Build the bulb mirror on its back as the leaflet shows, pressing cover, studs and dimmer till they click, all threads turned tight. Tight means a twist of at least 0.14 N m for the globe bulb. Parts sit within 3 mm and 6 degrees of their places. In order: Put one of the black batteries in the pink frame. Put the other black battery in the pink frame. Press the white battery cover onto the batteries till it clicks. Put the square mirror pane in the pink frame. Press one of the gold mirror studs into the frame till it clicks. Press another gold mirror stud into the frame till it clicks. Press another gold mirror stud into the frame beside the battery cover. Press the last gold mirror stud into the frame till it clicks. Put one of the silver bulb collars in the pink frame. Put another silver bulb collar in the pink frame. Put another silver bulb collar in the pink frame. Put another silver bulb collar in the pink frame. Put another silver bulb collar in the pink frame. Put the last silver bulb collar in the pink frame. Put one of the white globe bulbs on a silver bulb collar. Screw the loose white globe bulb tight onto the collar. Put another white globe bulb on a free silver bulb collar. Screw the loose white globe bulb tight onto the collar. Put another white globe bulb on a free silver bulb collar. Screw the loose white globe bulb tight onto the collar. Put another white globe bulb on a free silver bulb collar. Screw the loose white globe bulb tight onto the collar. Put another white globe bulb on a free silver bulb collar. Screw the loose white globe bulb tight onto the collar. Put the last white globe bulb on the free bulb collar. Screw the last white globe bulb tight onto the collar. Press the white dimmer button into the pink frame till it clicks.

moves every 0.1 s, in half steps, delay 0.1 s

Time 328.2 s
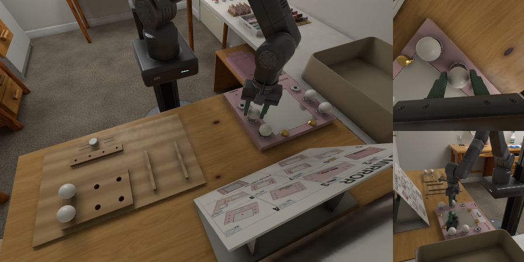C553 R543624358500600500402500518044e512491404

R499500502500384500500
R499500502500392500494
R497498501500432500500
R497498501500476500500
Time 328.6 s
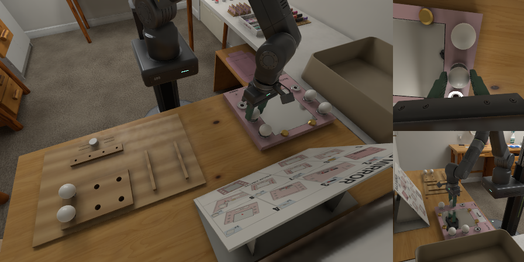C553 R543624359499600500420500440044e513491404

R497498501501496498494
hold
R497498501500502500494
R499498502500510500500
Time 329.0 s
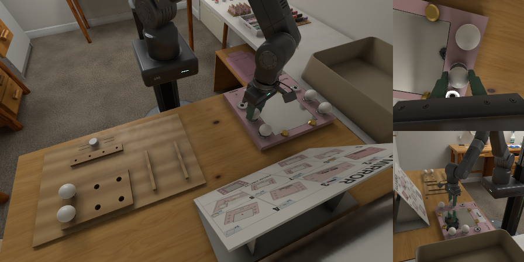C553 R543624359500600500423500437038e512491404

R499498502500550500500
R497498501500594500500
R497498501500614500500
R497498501500618500500
